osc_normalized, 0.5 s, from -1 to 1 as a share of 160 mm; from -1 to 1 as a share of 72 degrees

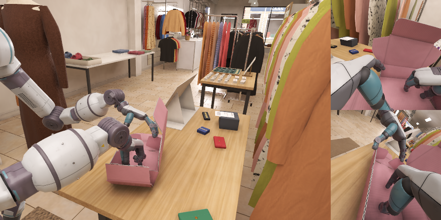R 772 -38 24, 12 -5 -99, 41 91 0, 32, tips 21 22 153, 21 94 155, 9 54 93. L 768 115 84, 12 -68 -72, -99 -14 -3, 119, tips 22 24 145, 30 -131 152, 6 -137 150. Base. Camera 885 -743 581, 0 92 -38, 100 1 4

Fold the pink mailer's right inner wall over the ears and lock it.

[-0.012, 0.010, 0.230, -0.004, -0.012, 0.020, 0.56, 0.000, 0.000, 0.000, 0.000, 0.000, 0.000, 0.000, 0.000, 0.000, 0.003, -0.001, -0.005, 0.000, 0.000, 0.000, -1.00, 0.001, -0.010, 0.006, 0.005, 0.006, 0.004, -0.004, 0.007, 0.002, 0.000, 0.000, 0.000]
